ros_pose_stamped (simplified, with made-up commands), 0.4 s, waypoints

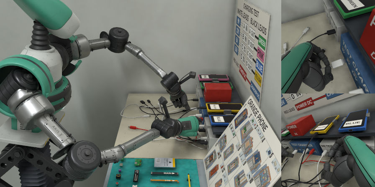R 585 97 82, -1 86 -51, 98 10 15, 7, tips 17 31 106, 18 63 107, 6 43 74, -10 40 66, -21 39 60. L 604 337 33, 45 -8 -89, 6 -99 12, 0, tips 17 -40 107, 19 -55 108, 7 -45 63, -10 -43 56, -22 -42 51. Base. Camera 504 -1185 714, -8 93 -36, 100 8 -2
right_pose: {position: {x: 0.5846, y: 0.0973, z: 0.0815}, orientation: {x: -0.555, y: -0.669, z: -0.378, w: 0.319}}
right_gripper: {position: 0.0065}
right_thumb: {thumb_x: 0.0175, thumb_y: 0.0314, thumb_z: 0.1064}
right_index: {index_x: 0.0178, index_y: 0.0626, index_z: 0.1074}
right_middle: {middle_x: 0.0063, middle_y: 0.0433, middle_z: 0.0743}
right_ring: {ring_x: -0.0096, ring_y: 0.0402, ring_z: 0.0664}
right_little: {little_x: -0.0208, little_y: 0.0391, little_z: 0.0597}
left_pose: {position: {x: 0.6042, y: 0.3367, z: 0.0332}, orientation: {x: 0.971, y: 0.046, z: 0.228, w: 0.054}}
left_gripper: {position: 0.0000}
left_thumb: {thumb_x: 0.0173, thumb_y: -0.0404, thumb_z: 0.1066}
left_index: {index_x: 0.0186, index_y: -0.0549, index_z: 0.1084}
left_middle: {middle_x: 0.0067, middle_y: -0.0449, middle_z: 0.0629}
left_ring: {ring_x: -0.0101, ring_y: -0.0434, ring_z: 0.0557}
left_little: {little_x: -0.0220, little_y: -0.0421, little_z: 0.0508}
base: {forward: 0.0000, left: 0.0000, turn_left: 0.000}

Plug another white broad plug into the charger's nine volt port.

right_pose: {position: {x: 0.5841, y: 0.0966, z: 0.0813}, orientation: {x: -0.555, y: -0.669, z: -0.379, w: 0.319}}
right_gripper: {position: 0.0066}
right_index: {index_x: 0.0181, index_y: 0.0627, index_z: 0.1080}
right_middle: {middle_x: 0.0066, middle_y: 0.0431, middle_z: 0.0739}
right_ring: {ring_x: -0.0097, ring_y: 0.0397, ring_z: 0.0661}
right_little: {little_x: -0.0206, little_y: 0.0391, little_z: 0.0597}
left_pose: {position: {x: 0.6122, y: 0.3373, z: 0.0332}, orientation: {x: 0.971, y: 0.046, z: 0.228, w: 0.055}}
left_gripper: {position: 0.0005}
left_thumb: {thumb_x: 0.0204, thumb_y: -0.0604, thumb_z: 0.0916}
left_index: {index_x: 0.0233, index_y: -0.0363, index_z: 0.0948}
left_middle: {middle_x: 0.0067, middle_y: -0.0442, middle_z: 0.0631}
left_ring: {ring_x: -0.0102, ring_y: -0.0437, ring_z: 0.0555}
left_little: {little_x: -0.0215, little_y: -0.0413, little_z: 0.0515}
base: {forward: -0.0001, left: 0.0000, turn_left: 0.000}
